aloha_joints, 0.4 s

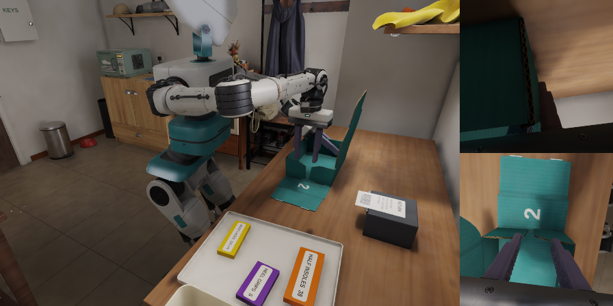R joints 100 23 -94 88 99 -90 -13, 485 -81 99, 1 0 -100, -98 22 -1, 52. L joints 66 48 -87 118 15 -64 78, 579 151 32, 82 -12 -57, 15 99 0, 10. Torso joints 277. Base. Camera 582 -932 519, -37 82 -44, 92 40 -2
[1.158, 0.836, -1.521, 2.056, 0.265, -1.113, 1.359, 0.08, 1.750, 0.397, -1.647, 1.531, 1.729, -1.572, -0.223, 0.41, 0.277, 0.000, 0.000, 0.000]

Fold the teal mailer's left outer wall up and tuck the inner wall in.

[1.109, 0.823, -1.540, 2.020, 0.185, -1.087, 1.402, 0.03, 1.773, 0.538, -1.676, 1.619, 1.748, -1.563, 0.261, 0.19, 0.277, 0.000, 0.000, 0.000]
